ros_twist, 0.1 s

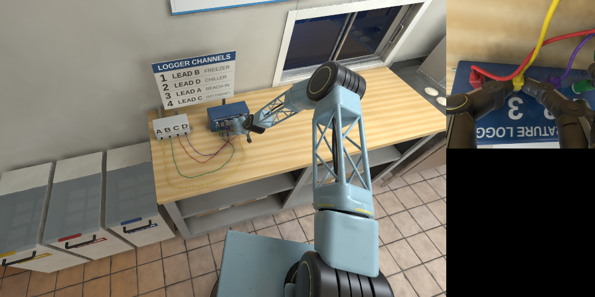R 879 289 53, 55 40 -73, -55 83 4, 9, tips 0 -21 174, 30 97 175, 0 11 178, -30 94 177. Camera 9 214 1041, 57 10 -82, 17 -99 0

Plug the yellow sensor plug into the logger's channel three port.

twist: {linear: {x: -0.029, y: -0.007, z: 0.010}, angular: {x: 0.00, y: 0.00, z: 0.00}}
gripper: {position: 0.000}
thumb: {thumb_x: 0.000, thumb_y: 0.000, thumb_z: 0.000}
index: {index_x: 0.000, index_y: 0.000, index_z: 0.000}
middle: {middle_x: 0.000, middle_y: 0.000, middle_z: 0.000}
ring: {ring_x: 0.000, ring_y: 0.000, ring_z: 0.000}
